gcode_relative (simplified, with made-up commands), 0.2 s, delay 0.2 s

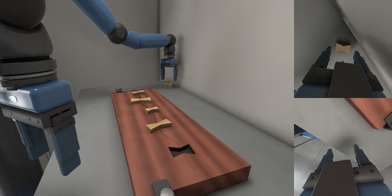R 430 -131 63, 0 0 -100, 100 -4 0, 69. L 413 661 21, 0 0 -100, 99 -15 0, 74. Base. Camera 651 -248 228, -38 86 -34, 92 39 -3

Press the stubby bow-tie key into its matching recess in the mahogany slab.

T2 G91 G1 X-0.8 Y0.3 Z-0.5
